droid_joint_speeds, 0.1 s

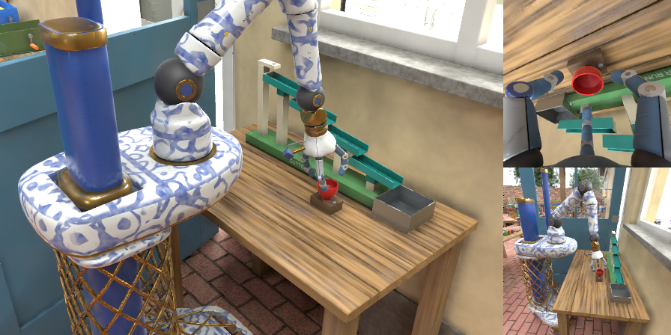R joints 15 40 -3 130 -4 -5 -50, 437 -129 101, 23 -10 -97, 79 61 12, 79, tips 0 -48 147, 41 24 147, -41 24 147. Torso joints 582. Base. Camera -510 -922 800, 57 67 -48, 77 -64 1

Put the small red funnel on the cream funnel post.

[0.01, 0.28, 0.00, -0.17, -0.01, -0.11, 0.01, 0.44, 0.000, 0.000, 0.000, 0.000, 0.000, 0.000, 0.000, 0.000, 0.000, 0.000, 0.000, 0.000, 0.00]
